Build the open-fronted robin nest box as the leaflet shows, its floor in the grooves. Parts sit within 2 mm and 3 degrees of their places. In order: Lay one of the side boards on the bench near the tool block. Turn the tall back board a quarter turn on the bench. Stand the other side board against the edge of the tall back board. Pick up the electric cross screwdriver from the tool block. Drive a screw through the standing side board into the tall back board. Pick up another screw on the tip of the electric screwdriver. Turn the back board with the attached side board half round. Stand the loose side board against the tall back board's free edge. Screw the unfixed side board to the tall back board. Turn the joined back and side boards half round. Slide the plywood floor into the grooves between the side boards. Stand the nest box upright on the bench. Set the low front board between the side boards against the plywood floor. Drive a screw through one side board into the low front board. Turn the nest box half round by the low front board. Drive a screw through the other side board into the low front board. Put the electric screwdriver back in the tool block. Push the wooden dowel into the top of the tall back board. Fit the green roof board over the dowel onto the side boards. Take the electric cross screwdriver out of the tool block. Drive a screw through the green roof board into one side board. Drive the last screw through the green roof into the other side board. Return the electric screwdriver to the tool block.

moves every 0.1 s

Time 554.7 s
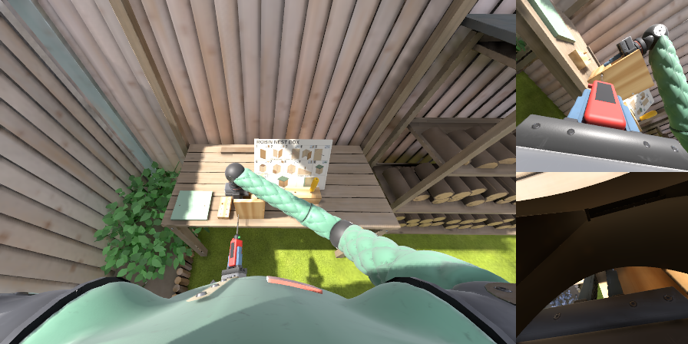C552 R477703354499599488600501500016e586667299 L477707299499501600571429501042e362660235 E500552

R501501489 L500496512
R500501489
hold
hold
R500502490
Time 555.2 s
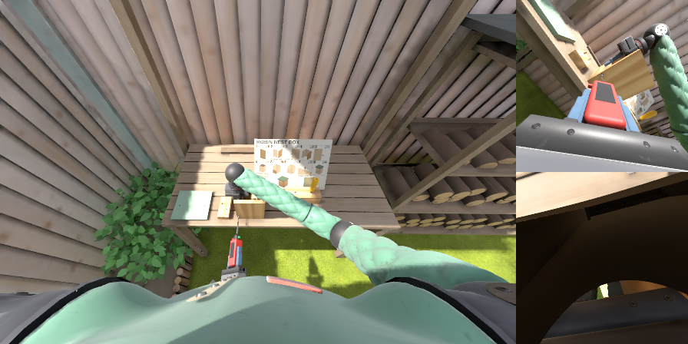C552 R477702353499599488600501500016e586667299 L477707299499501600571429501042e361660235 E500552

hold
hold
hold
hold
hold
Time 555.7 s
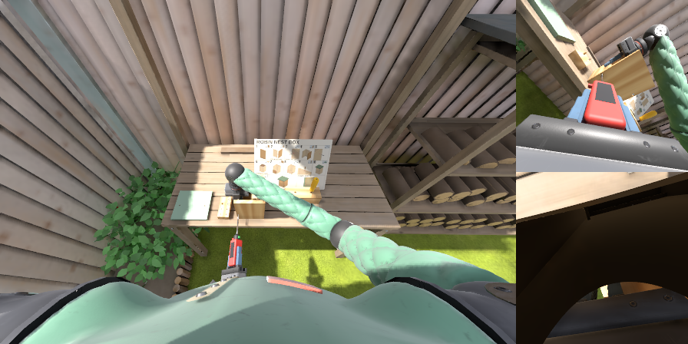C552 R477702353499599488600501500016e586667299 L477707299499501600571429501042e362660235 E500552

hold
hold
hold
L501497511
L501497512
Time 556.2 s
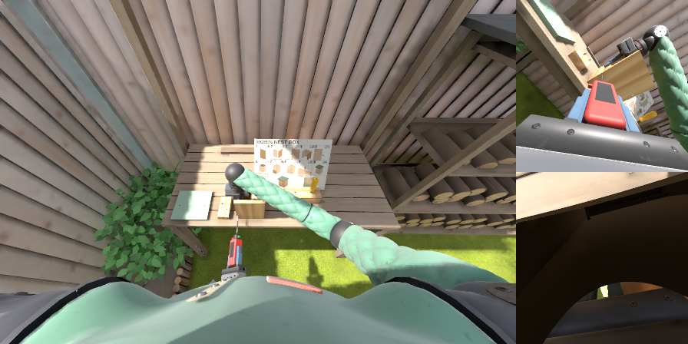C552 R477702353499599488600501500016e586667299 L477707300499500600570429501042e362660235 E500552

L501497513
hold
L501497513
L501497513501501501500
L501497513
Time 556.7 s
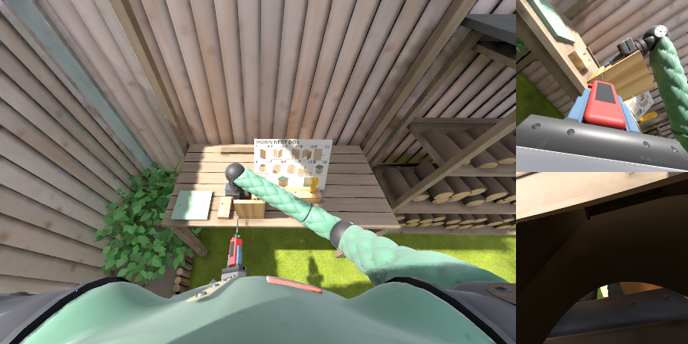C552 R477702353499599487600501500016e586667299 L477707300499500600570429501042e362661235 E500552

L501497513
L501497513
L501497513
L501497513
L501497513
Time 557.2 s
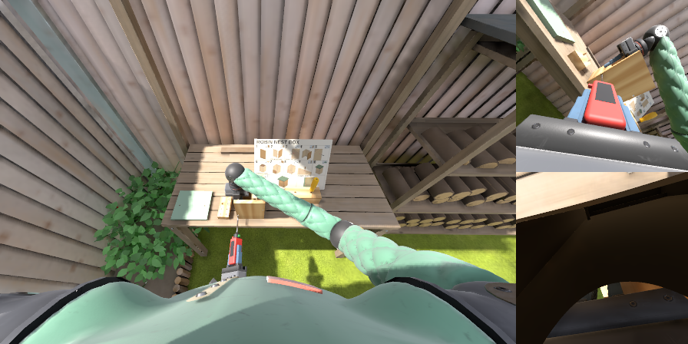C552 R477702353499599487600501500016e586667299 L477707301499500600570429501042e362661236 E500552

L501497513
L501497513
L501497513
hold
L501497513
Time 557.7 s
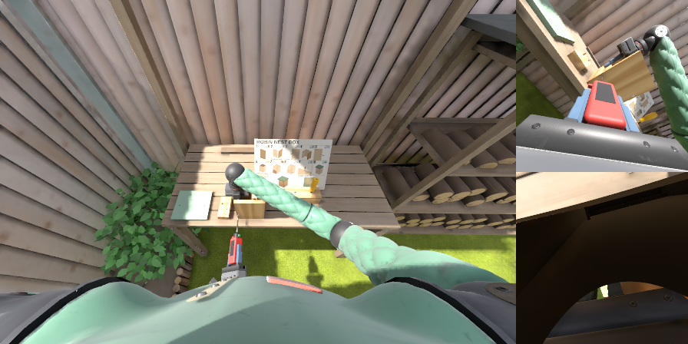C552 R477702353499599487600501500016e586667299 L477707301499500600570429501042e362660236 E500552

L501497513
hold
L501497513
L501497513
L501497513
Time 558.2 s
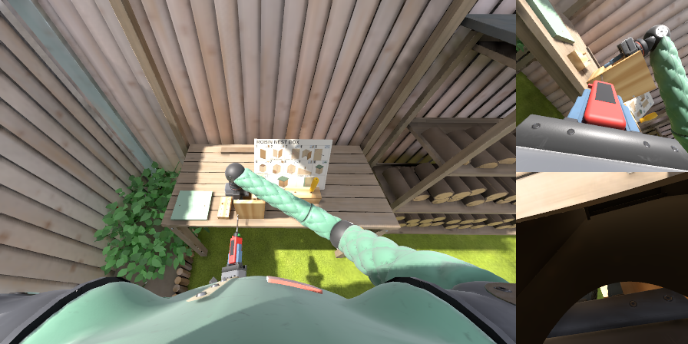C552 R477702353499599487600501500016e586667299 L477706302499500600570429501042e362660236 E500552

hold
L501497513
hold
L501497513
L501497513
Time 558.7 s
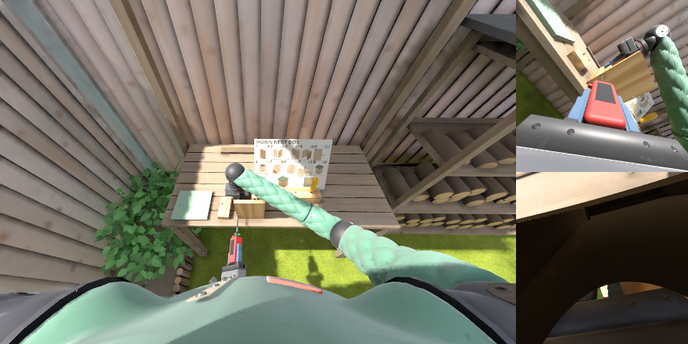C552 R477702353499599487600501500016e586667299 L477706302499500600570429501042e362660236 E500552

hold
L501497513
hold
L501497513
L501497513
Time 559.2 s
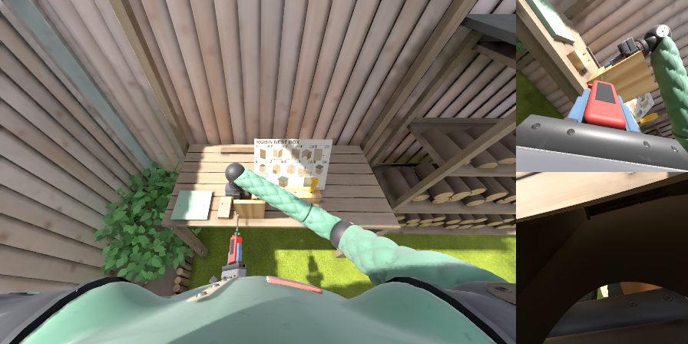C552 R477702353499599488600501500016e586667299 L477706303499500600570429501042e362660236 E500552

hold
L501497513
hold
hold
hold
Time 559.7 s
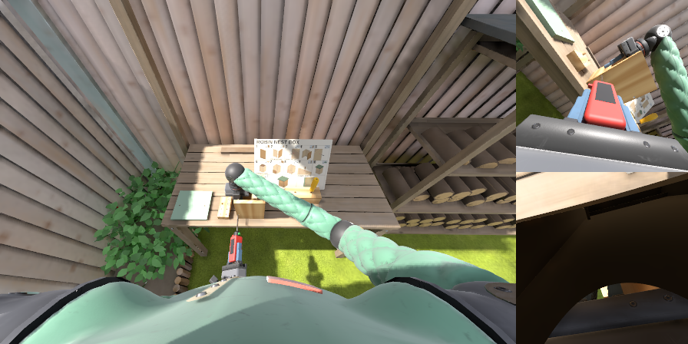C552 R477702353499599488600501500016e586667299 L477706303499500600570429501042e362660236 E500552

hold
hold
hold
hold
hold
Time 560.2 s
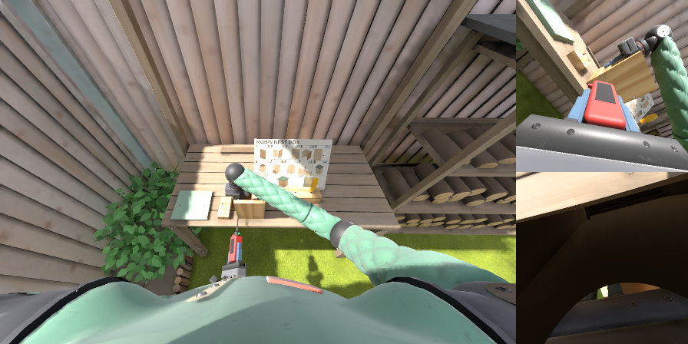C552 R477702353499599488600501500016e586667299 L477706303499500600570428501042e362660236 E500552

hold
L501497512
hold
L501497513
hold
L501497514
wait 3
R499502493 L501497510
R499502496 L501498506
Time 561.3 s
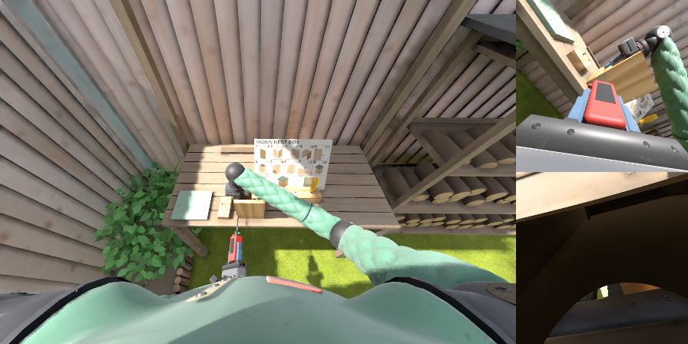C552 R477703354499599487600501500016e586667299 L477706304499500600569428501042e362660236 E500552

R499502499 L501498501
R499501500 L501498494
R500500500 L501498484
L501498476
L500499472
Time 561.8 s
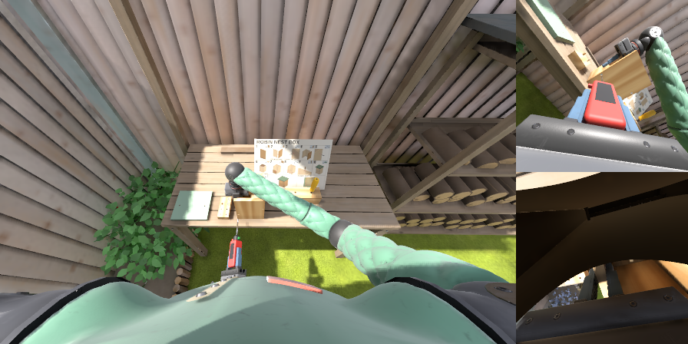C552 R476703354499599485600501501016e585667300 L477706296500500600571430500042e361660233 E500552

L500499475e499499493
L501499484
hold
hold
hold
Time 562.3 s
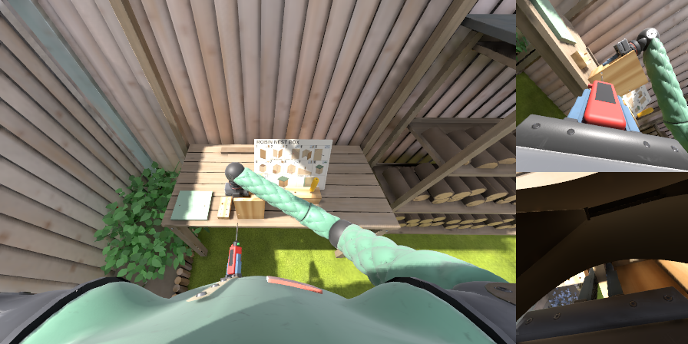C552 R476703354499599485600501501016e585667300 L477707292499499600571430500042e361660231 E500552

R512498500
R521498500
R519499500 L501498499
R508499500501499500500
hold
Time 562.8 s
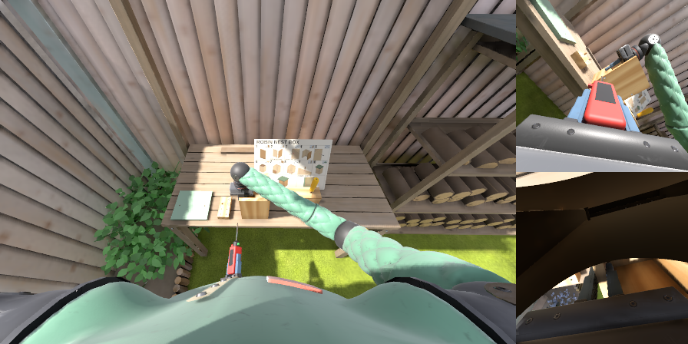C552 R482703354499599485600501501016e589667299 L477706292499499600571430500042e361660231 E500552

hold
R500499500501500501525
hold
hold
R501499499500499500500
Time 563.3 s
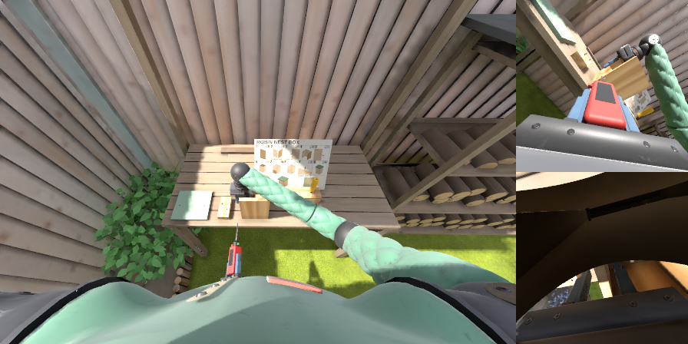C552 R482704354499599486600501501041e590667298 L477707292499500600571430500042e361660231 E500552

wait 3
R501498499
hold
R501498499
R499492499
R495482499e498494512
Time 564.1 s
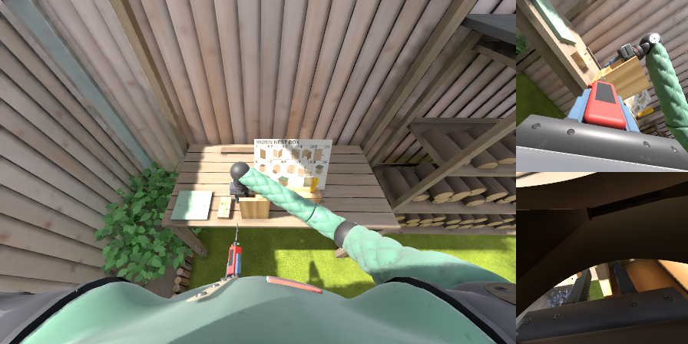C552 R481702354499599485600501501041e590667299 L477707292499499600571430500042e361660231 E500552

R492471499e502484525
R492464499e506475536
R492459499e509467544
R493455499e511459549
R495453500500499501500e513451552
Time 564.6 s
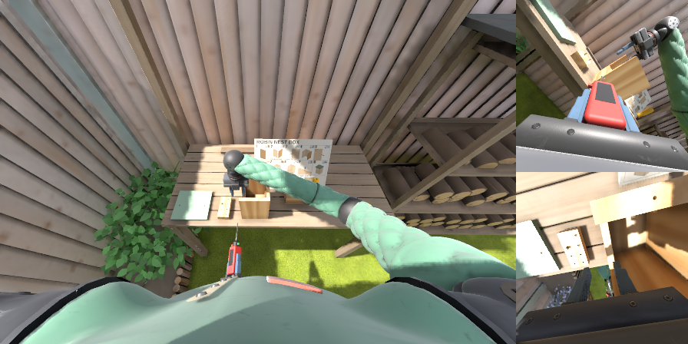C552 R477682354499599486600501502041e593653317 L477707292499499600571430500042e361660231 E500552

R500453501501498501500e517444552
R515460506503494501500e525447541
R534470513506488501500e537458522
R547481517508485501500e546469505
R552485519509483501500
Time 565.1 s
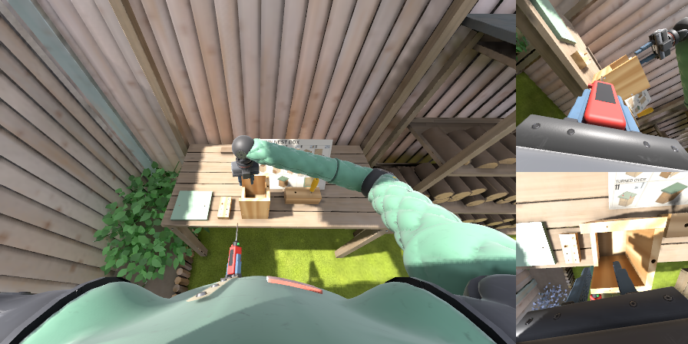C552 R491666360499600496598501519041e610630333 L477706291499499600571430500042e361660231 E500552

R552487519509483502500
R553488520509483502500
R551489519509483501500
R551488519510483501500
R550487519510483501500
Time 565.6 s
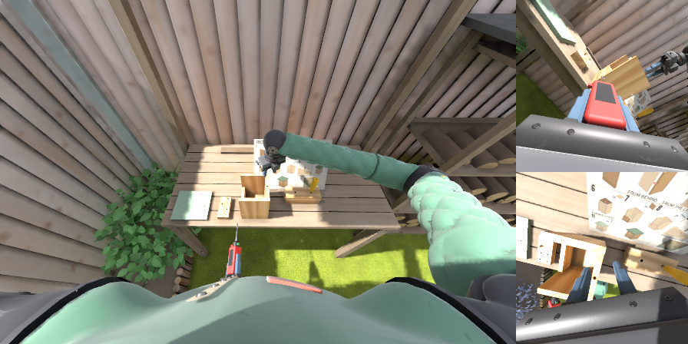C552 R517661371495599512587498549041e636617326 L476707291499499600571430500042e361660231 E500552

R551487519509483501500e545480475
R551488519509483501500
R550488519509483501500
R549487519510483501500
R550487519510483501500
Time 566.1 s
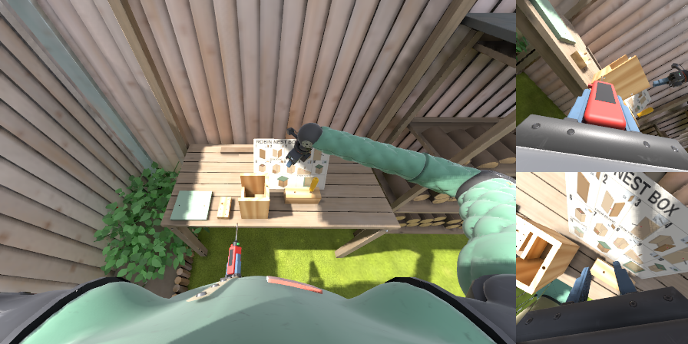C552 R543654382487596526568489573041e660604311 L476706292499499600571430500042e360660231 E500552

R549488518509484502500
R550487519509483502500
R544488517509484501500
R535489513507488501500e520480478
R524492509505492500500
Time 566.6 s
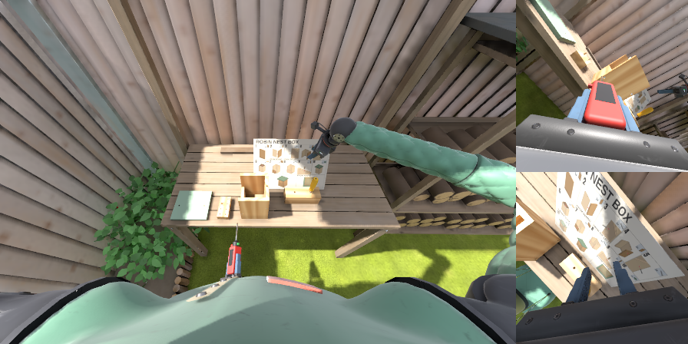C552 R564649391477591534548480585041e676591295 L476706292499499600571430500042e360660231 E500552

R511495504503496500500
hold
hold
hold
hold
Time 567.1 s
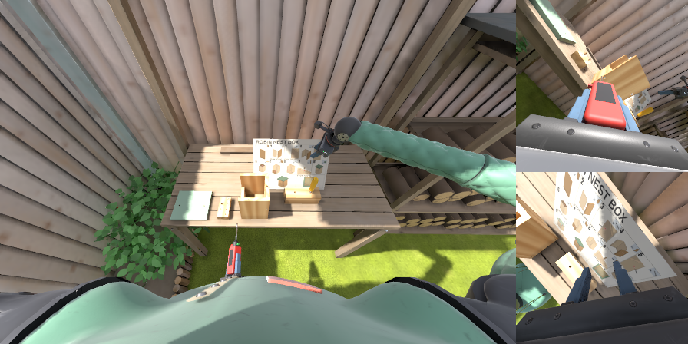C552 R567649392475590536545478587041e678590292 L476706292499500600571430500042e360660231 E500552

R518499498
R538499498
R549498498
R544498498
R526499499
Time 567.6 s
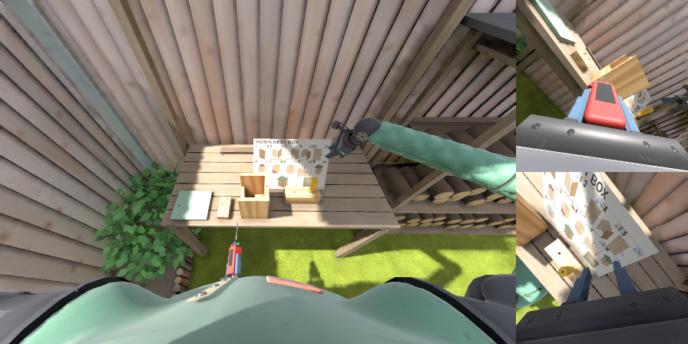C552 R586649392475590536545478586041e684583282 L476706292499499600571430500042e359660231 E500552

R508499500
hold
hold
hold
hold
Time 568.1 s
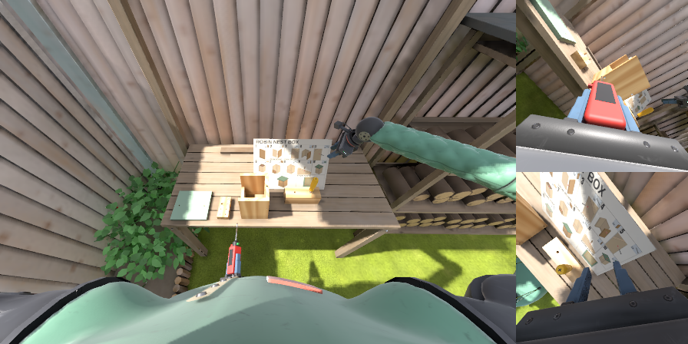C552 R587649392475590536545478587041e685583280 L476706292499500600571430500042e360660231 E500552

hold
R499497498
hold
R499498499
hold
hold
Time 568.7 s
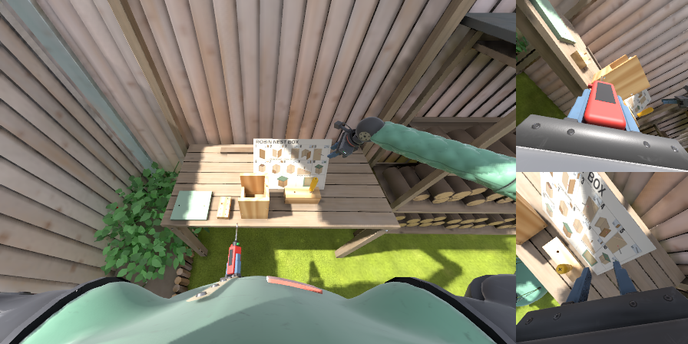C552 R587649392475590536545478587041e685582280 L476706292499500600571430500042e359660231 E500552

L510493502497505497500
L521487506493510495500
L531482510490515493500
L538479512488519491500e492492528
L543475513487521490500e493491533
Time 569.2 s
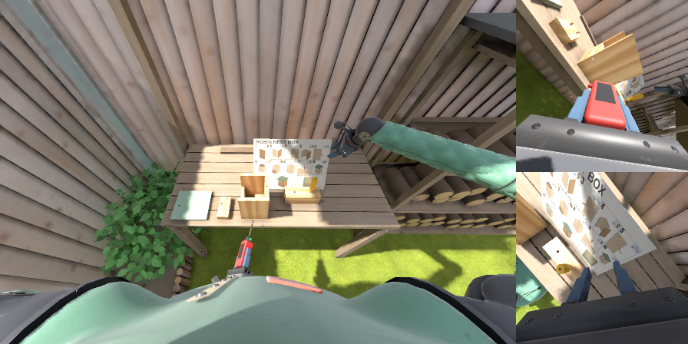C552 R587649392475590536545478587041e685583280 L490699297523514596562422497042e357658238 E500552

L542475512487521490500e495492534
L542475511487521490500e496492535
L541474511487521490500e498492539
L540473512487520490500e500491543
L539471513486520489500e502489548
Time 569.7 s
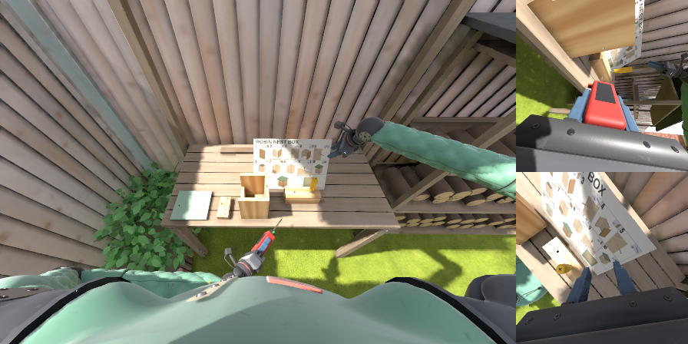C552 R587649391475590536545478587041e685582280 L510688302556527578548412497042e355654256 E500552

L536468516485519489500e503485553
L533466519484519490500e503479560
L528464523484517490500
L522463526484516490500e502471559
L515462529484513491500
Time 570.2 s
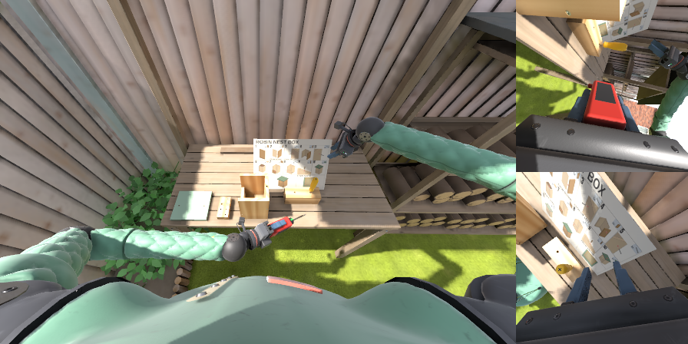C552 R587649391475590536545478587041e685582279 L527670314583533545530406512042e356643283 E500552

L509459533484511492500
L503460535485509493500e496453553
L498461537485507494500e494451546
L494461539485506494500e493451539
L493461538485505495500e494451535
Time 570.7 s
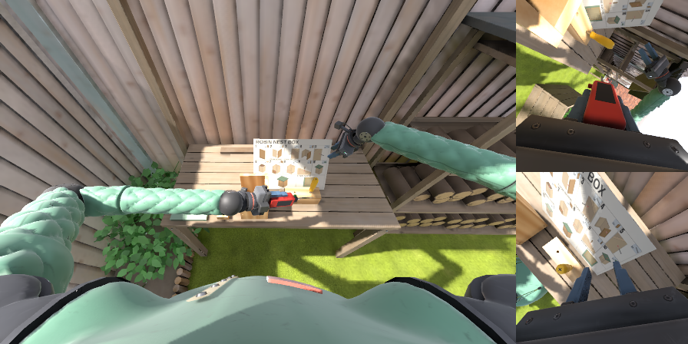C552 R587649391475590536545478587041e685582278 L527651333592532523523409535042e353620307 E500552

L493463536487504495500e495451533
L493467532488503495500e498449532
L494471527489503495500e500449530
L495475512493501493500e498476511
L497481492497498490500e494517484
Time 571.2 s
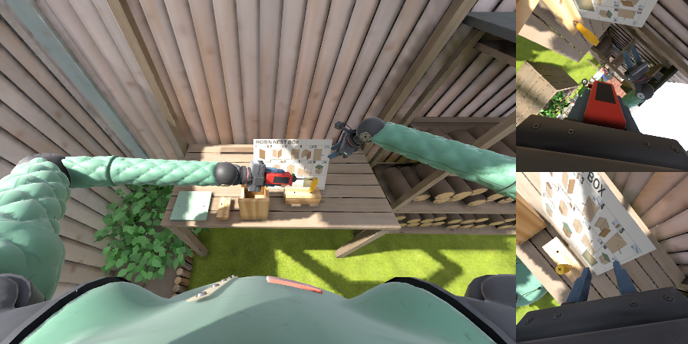C552 R587649390475590536545478587041e685582278 L525637345596526514516415550042e350599319 E500552

L497485480499496488500e493544466
L501492487496494495500e502540475
L509503501492490507500e516527498
L517510513489489516500e527512520
L518513518487488519500e533503531
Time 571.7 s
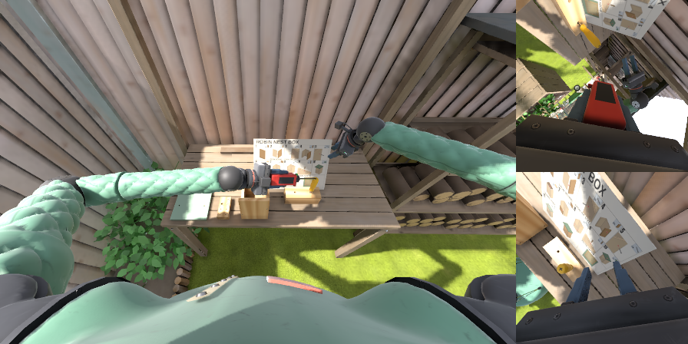C552 R587649391475590536545478586041e686582279 L530637346590535524513423562042e354616312 E500552

L517512518487488519500
L515512516487488519500
L514510514487489519500
L513509514487489519500
L513509515487489520500
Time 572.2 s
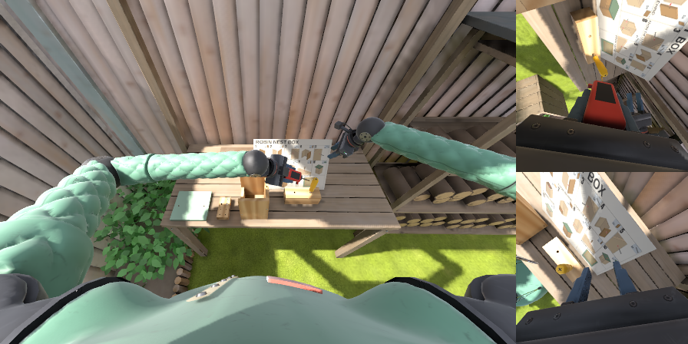C552 R587649390475590536545478587041e685582278 L537644354566570528521447582042e373613330 E500552

L514509514487489520500
L514509514488489519500
L514509514488489519500
L513508514488489519500e553482529
L513507514487489519500
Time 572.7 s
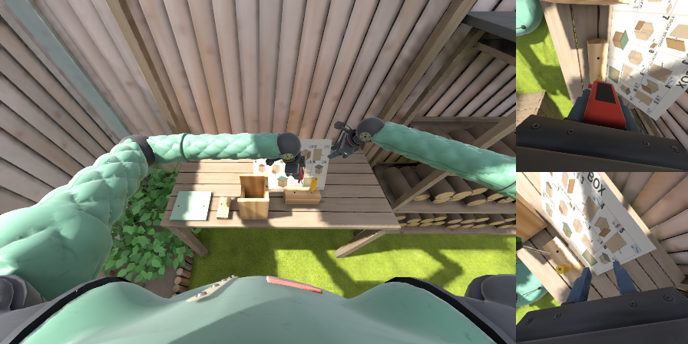C552 R586649390475590536545478587041e685582278 L545650363531593518517476596042e399605347 E500552

L513507513487489519500
L513506512487489519500
L512508510489490517500
L509511508492492513500
L505513505495495508500
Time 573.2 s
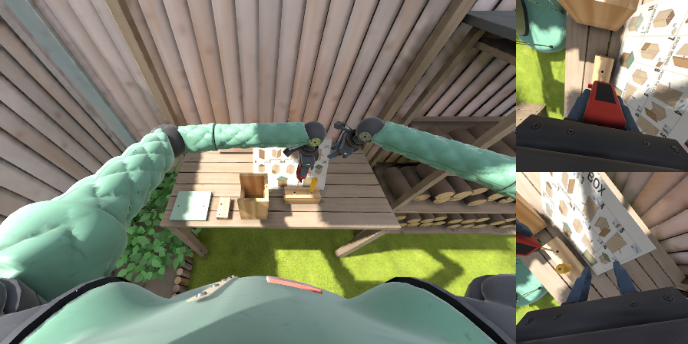C552 R586649390475590536545478587041e684582278 L550657368501600501503499600042e422601355 E500552

L501512501
L498509499
L498506499
L499504499
L500504499
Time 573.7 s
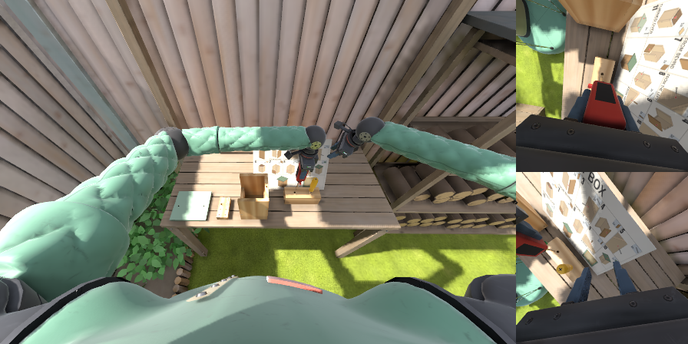C552 R586648390475590536545478587041e685582278 L551662369499600500502500600042e425603354 E500552

L500503499
L499502499
hold
hold
hold
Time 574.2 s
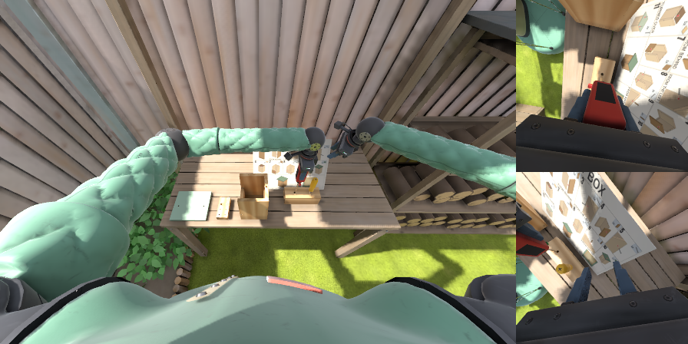C552 R586649390475590536545478587041e684582278 L551663369499600500503500600042e425604354 E500552

hold
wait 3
L498498499
L497498499
hold
hold
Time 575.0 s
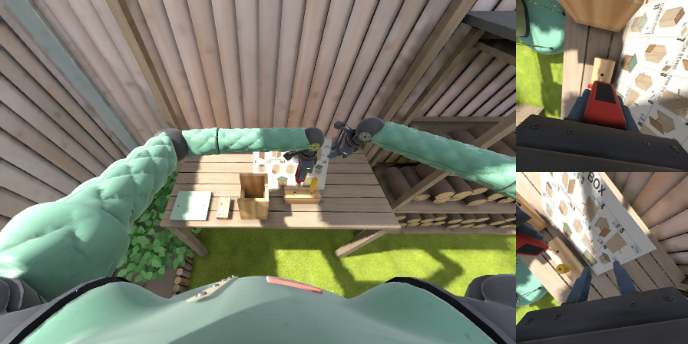C552 R586649390475590536545478587041e684582278 L550663369499600500503500600042e425604354 E500552

hold
hold
L499500499
L498502499
L498503499
L497503500
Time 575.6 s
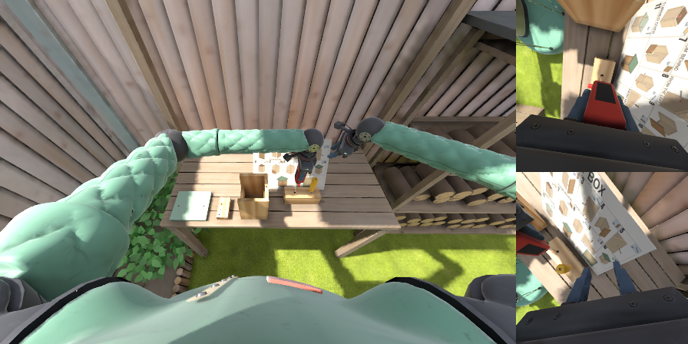C552 R586649390475590536545478587041e684582278 L550665369499600500503500600042e425605353 E500552

L498503500
L498503500499499500500
L499503499
L499503499500500499500
L499502499
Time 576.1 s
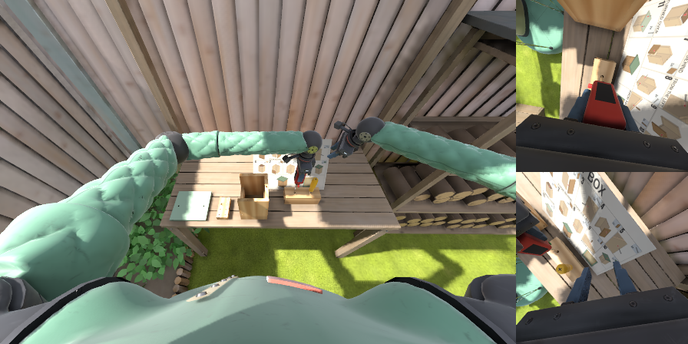C552 R586649390475590536545478587041e684582278 L550668369500600499502501600042e424606353 E500552

L499501499
L499500498
L499500498
hold
hold
hold
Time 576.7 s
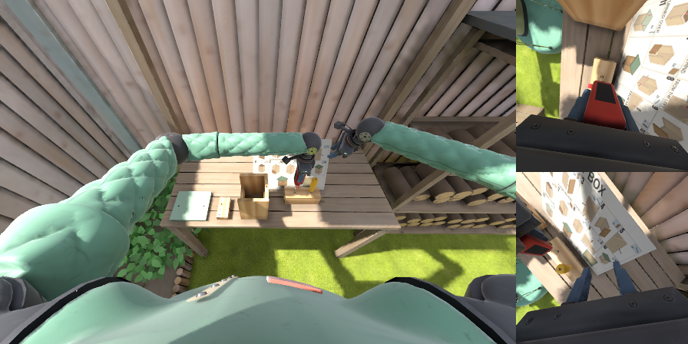C552 R586649390475590536545478587041e684582278 L550669369500600500502500600042e424607352 E500552

L499504499
L499512499
L499519498
L499523499e508509497
L499521499
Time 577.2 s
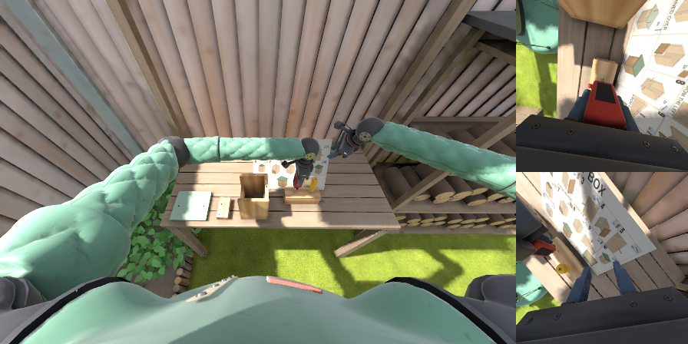C552 R586649390475590536545478587041e684582278 L550677369500600500502500600042e425610351 E500552

L499517499
L499510499
L498506499500500500533
hold
L499499498
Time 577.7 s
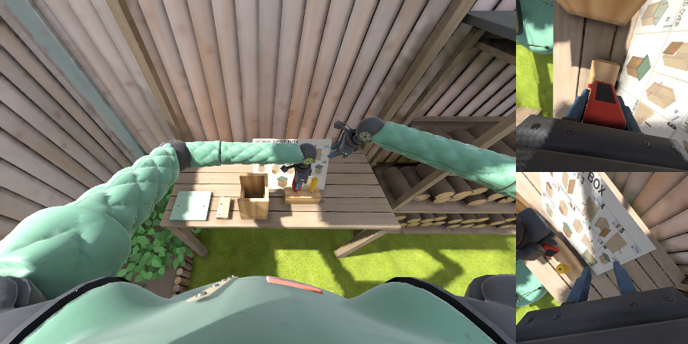C552 R586648390475590536545478587041e684582278 L550684369500600499502501600056e425613350 E500552

hold
hold
hold
hold
hold
